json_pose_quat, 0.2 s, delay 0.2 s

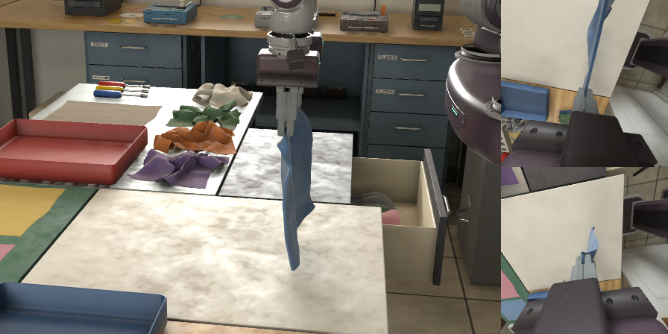R 422 -66 1072, -1 1 -100, -100 -1 1, 4. L 421 114 1077, 1 -1 -100, -100 -1 -1, 3. Base. Camera 329 1336 1456, 11 -93 -34, -99 -13 2
{"right": {"position": [0.422, -0.066, 1.072], "rotation": [0.001, 0.712, -0.702, -0.006], "gripper": 0.004}, "left": {"position": [0.421, 0.114, 1.077], "rotation": [0.000, 0.711, -0.703, 0.004], "gripper": 0.003}, "base": [0.000, 0.000, 0.000]}

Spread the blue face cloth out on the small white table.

{"right": {"position": [0.412, -0.068, 1.063], "rotation": [0.003, 0.711, -0.703, -0.005], "gripper": 0.000}, "left": {"position": [0.411, 0.115, 1.070], "rotation": [-0.001, 0.711, -0.703, 0.001], "gripper": 0.000}}
